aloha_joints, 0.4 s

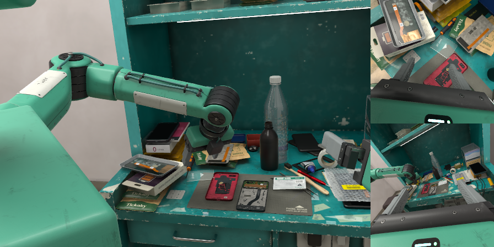R joints 42 40 -25 135 -114 51 24, 515 -76 309, 52 85 -13, 81 -53 -24, 110. L joints 105 58 -114 108 69 -103 -48, 561 448 106, 3 59 -81, 100 -9 -3, 77. Torso joints 493. Camera 96 -348 516, 45 83 -32, 86 -50 -9
[1.833, 1.009, -1.981, 1.877, 1.201, -1.801, -0.839, 0.70, 0.738, 0.702, -0.441, 2.348, -1.988, 0.897, 0.426, 1.00, 0.493]

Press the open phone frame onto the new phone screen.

[1.803, 0.950, -1.956, 1.893, 1.147, -1.665, -1.019, 0.70, 0.739, 0.702, -0.441, 2.348, -1.988, 0.897, 0.426, 1.00, 0.493]
